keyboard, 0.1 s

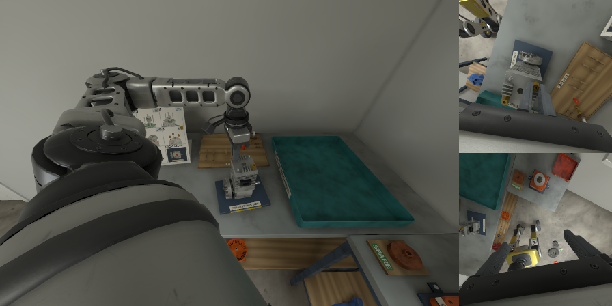R 370 14 -65, 0 100 0, 60 0 -80, 110. L 19 351 380, 0 100 0, -26 0 96, 12. Base. Head 53 42. Camera 555, 0 67 74, 100 0 0

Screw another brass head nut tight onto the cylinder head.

L> z15
